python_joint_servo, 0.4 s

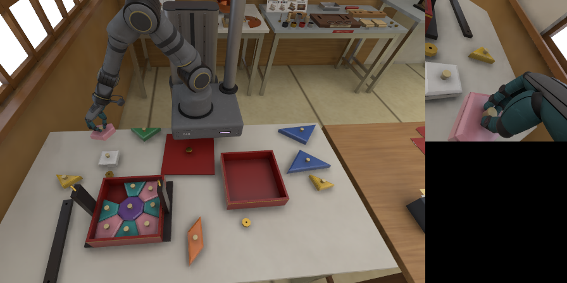R joints 64 26 -32 127 95 35 -122, 108 -394 103, 0 0 -100, 60 -80 0, 7, tips 13 27 104, 20 46 106, 5 47 105. Torso joints 592. Base. Camera 747 -20 754, -63 9 -77, 10 99 4
arm.servo_j([1.116, 0.457, -0.564, 2.220, 1.658, 0.609, -2.133])
arm.gripper.move(0.007)
arm.move_thumb(0.013, 0.027, 0.104)
arm.move_index(0.020, 0.046, 0.106)
arm.move_middle(0.005, 0.047, 0.105)
torso.move(0.592)
base.move(0.000, 0.000, 0.000)

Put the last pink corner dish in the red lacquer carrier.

arm.servo_j([0.764, 0.157, -0.717, 2.090, 0.857, 0.457, -1.102])
arm.gripper.move(0.000)
arm.move_thumb(0.014, 0.034, 0.102)
arm.move_index(0.019, 0.042, 0.104)
arm.move_middle(0.005, 0.043, 0.104)
